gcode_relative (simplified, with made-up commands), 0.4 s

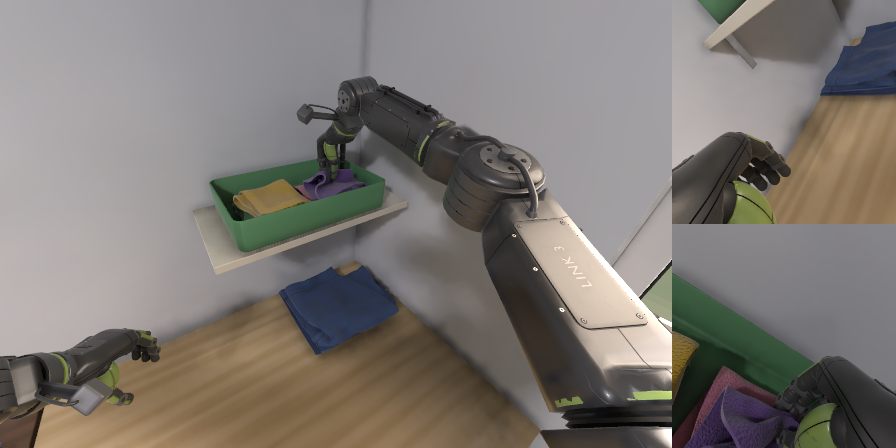R 722 -205 1211, 4 1 -100, 99 12 5, 7, tips 6 38 123, 21 58 126, 4 62 127, -13 59 123, -28 54 110. L 445 221 1000, 9 -4 -99, -93 35 -10, 50, tips 15 -14 125, 21 -80 126, 4 -79 125, -13 -80 122, -28 -82 109. Base. Head -18 32. Camera 109 -26 1462, 80 -26 -53, -31 -95 0

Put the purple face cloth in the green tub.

T1 G91 G1 X5.9 Y2.1 Z1.8 A-0.4 B-0.7 C0.6 S48.5
T1 M100 (thumb) 0.0 -42.5 7.7
T1 M100 (index) 0.4 30.3 3.6
T1 M100 (middle) 0.0 23.4 1.7
T1 M100 (ring) -0.1 19.4 0.1
T1 M100 (little) 1.4 18.6 -1.1
T2 G91 G1 X0.0 Y0.0 Z0.0 A0.0 B0.0 C0.0 S50.5
